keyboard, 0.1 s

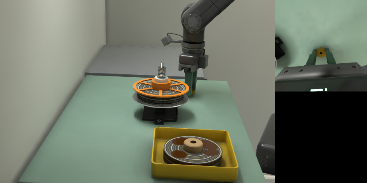R 168 424 1177, 0 100 -1, 42 1 91, 29. Camera 441, 1 34 94, 100 -2 0

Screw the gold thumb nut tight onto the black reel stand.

> r16 x5
